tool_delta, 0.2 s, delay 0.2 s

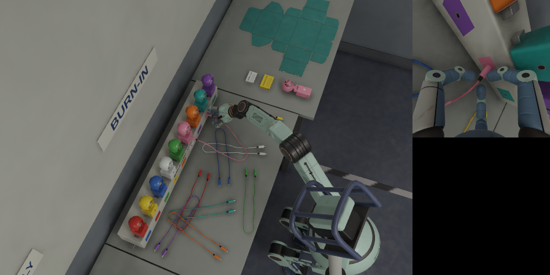R -48 1827 1115, -67 68 30, 3 -37 93, 23, tips 0 -20 133, 17 10 133, -17 10 132. Base. Camera 1868, -4 88 47, 100 4 0

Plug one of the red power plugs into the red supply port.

R496497475501500498501t500500500i501500500m500500500
